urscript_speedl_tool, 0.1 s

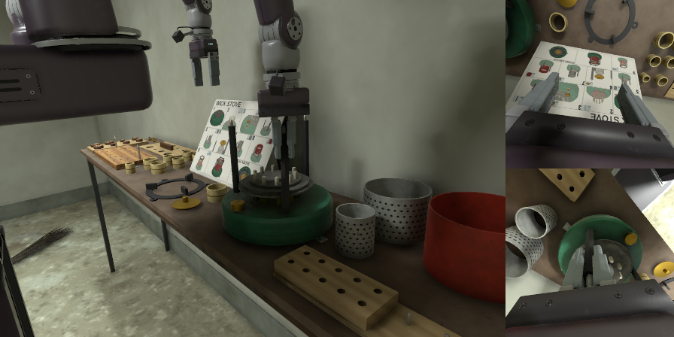R 54 151 623, 0 100 0, -100 0 -1, 15. L -147 14 1044, 1 100 0, -60 0 80, 94. Base. Camera 352, -2 28 96, 100 6 0

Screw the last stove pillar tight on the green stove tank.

speedl(in_tool([0.000, 0.000, 0.000, 0.00, -0.01, 2.22]), a=5) # right
rq_move(255) # right
speedl(in_tool([0.001, 0.004, 0.001, 0.00, 0.00, 0.00]), a=5) # left
rq_move(0) # left
set_base([0.000, 0.000, 0.00])
